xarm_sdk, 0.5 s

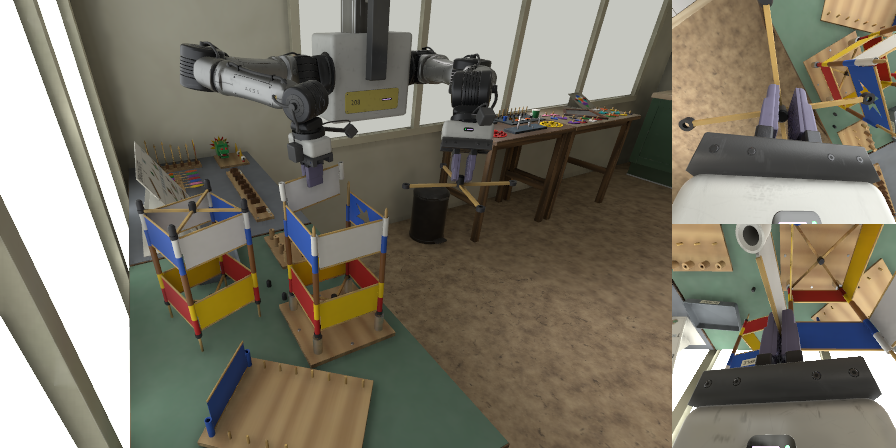R 504 -389 353, -2 7 -100, 98 20 -1, 2. L 706 -144 392, 37 -29 -88, -62 -79 1, 14. Camera 1247 -675 676, -80 37 -48, 42 91 -1
right.set_servo_cartesian([504.1, -388.9, 352.9, -179.7, -3.9, 101.4])
right.set_gripper_position(17)
left.set_servo_cartesian([705.7, -143.6, 391.6, 179.5, -28.0, -37.9])
left.set_gripper_position(130)

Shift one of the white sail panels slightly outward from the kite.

right.set_servo_cartesian([498.1, -387.9, 307.1, -179.6, 0.7, 105.6])
right.set_gripper_position(4)
left.set_servo_cartesian([705.7, -143.5, 391.4, 179.5, -28.0, -37.9])
left.set_gripper_position(0)
